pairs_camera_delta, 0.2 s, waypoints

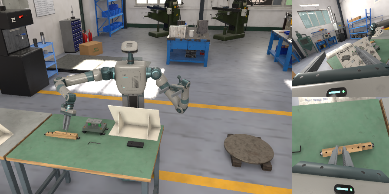R -659 258 1905, -19 98 7, -88 -20 43, 18. L 167 -24 1915, -72 37 -59, -68 -20 70, 128. Base. Camera 2002, -1 -90 -44

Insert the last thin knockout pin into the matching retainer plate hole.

R: position x=+0 y=+2 z=+0 grip=-1 | L: position x=+0 y=+0 z=+0 | base forward=+0 left=+0 turn_left=+0.0
